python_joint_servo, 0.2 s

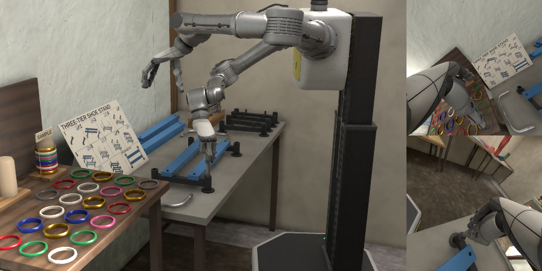R joints 56 12 -75 95 70 -57 -25, 454 191 132, 1 0 -100, -34 94 -1, 6, tips 16 38 134, 26 58 135, 6 62 135, -11 46 60. L joints 72 90 -67 110 -97 50 -151, 595 321 434, 7 -2 -100, -97 25 -7, 104, tips 9 10 133, 25 -112 135, 6 -113 135, -11 -113 131. Torso joints 742. Base. Camera 355 2009 809, 6 -95 -31, -100 -7 0
right.servo_j([0.978, 0.215, -1.302, 1.658, 1.215, -0.989, -0.430])
right.gripper.move(0.006)
right.move_thumb(0.016, 0.038, 0.134)
right.move_index(0.026, 0.058, 0.135)
right.move_middle(0.006, 0.062, 0.135)
right.move_ring(-0.011, 0.046, 0.060)
left.servo_j([1.264, 1.571, -1.165, 1.914, -1.701, 0.875, -2.635])
left.gripper.move(0.104)
left.move_thumb(0.009, 0.010, 0.133)
left.move_index(0.025, -0.112, 0.135)
left.move_middle(0.006, -0.113, 0.135)
left.move_ring(-0.011, -0.113, 0.131)
torso.move(0.742)
base.move(0.000, 0.000, 0.000)

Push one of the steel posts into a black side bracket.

right.servo_j([0.977, 0.215, -1.304, 1.655, 1.215, -0.987, -0.432])
right.gripper.move(0.007)
right.move_thumb(0.016, 0.037, 0.134)
right.move_index(0.026, 0.059, 0.135)
right.move_middle(0.006, 0.063, 0.135)
left.servo_j([1.263, 1.570, -1.165, 1.913, -1.701, 0.874, -2.636])
